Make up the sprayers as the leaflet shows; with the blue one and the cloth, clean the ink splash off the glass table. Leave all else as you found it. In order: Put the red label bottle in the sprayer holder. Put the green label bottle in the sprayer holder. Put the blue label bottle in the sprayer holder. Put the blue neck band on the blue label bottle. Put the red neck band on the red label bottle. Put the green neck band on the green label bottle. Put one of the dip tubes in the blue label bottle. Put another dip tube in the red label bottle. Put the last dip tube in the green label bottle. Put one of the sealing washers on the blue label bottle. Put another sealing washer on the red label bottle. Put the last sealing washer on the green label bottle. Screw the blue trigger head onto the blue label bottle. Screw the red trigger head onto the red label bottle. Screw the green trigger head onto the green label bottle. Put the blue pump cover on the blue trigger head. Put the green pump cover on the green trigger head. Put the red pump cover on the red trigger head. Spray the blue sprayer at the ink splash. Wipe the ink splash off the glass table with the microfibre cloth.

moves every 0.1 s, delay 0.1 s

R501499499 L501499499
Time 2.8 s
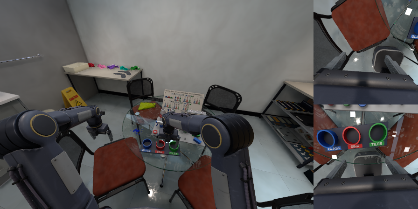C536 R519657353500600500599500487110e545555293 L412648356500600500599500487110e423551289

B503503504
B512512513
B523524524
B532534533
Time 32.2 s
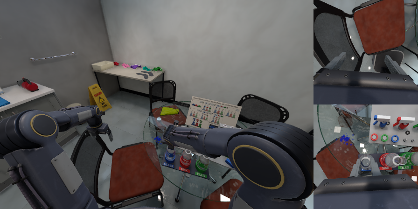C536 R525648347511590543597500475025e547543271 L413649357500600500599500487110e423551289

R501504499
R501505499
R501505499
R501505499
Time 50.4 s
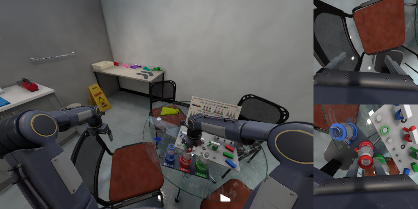C536 R550649339501600500581499558040e577549278 L412649357500600500599500487110e422551289

R500505499
R500505499
R500505499
R501506499
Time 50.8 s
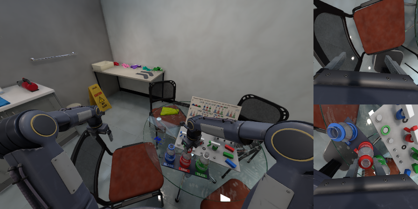C536 R550652339501600500581499558040e576550280 L412649357500600500599500487110e422551289

R501505499
R500505499
R500505499
hold
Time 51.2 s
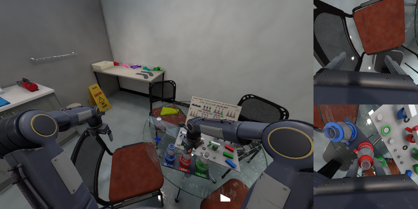C536 R550655339501600500581499558040e576550281 L412649357500600500599500487110e422551289

hold
R501499498500500500511
hold
hold
hold
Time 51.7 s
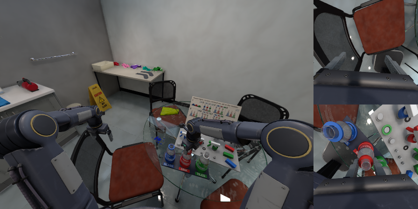C536 R550655339501600500581499558040e576550281 L412649357500600500599500487110e422551289

hold
hold
hold
hold
R500486500
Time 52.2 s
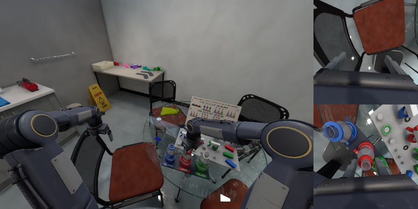C536 R550655339501600500581499558051e576550281 L412649357500600500599500487110e422551289

R500473501
R502470505
R505476513
R508488526
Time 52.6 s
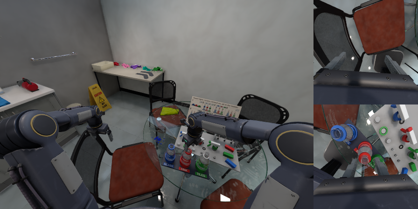C536 R551644342501600501581499558051e577549278 L412649357500600500599500487110e422551289

R511502536
R513518541
R513530541500501501500
R510539535
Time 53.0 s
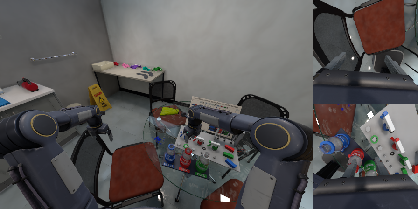C536 R555650359500600500581500558051e576557291 L412649357500600500599500487110e422551289

R509546528
R506551519
R504553512
R502545506
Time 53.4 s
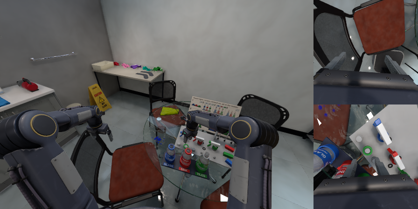C536 R558668368500600499582501558051e575567302 L412649356500600500599500487110e422551288

R501532502
R500517500
hold
hold
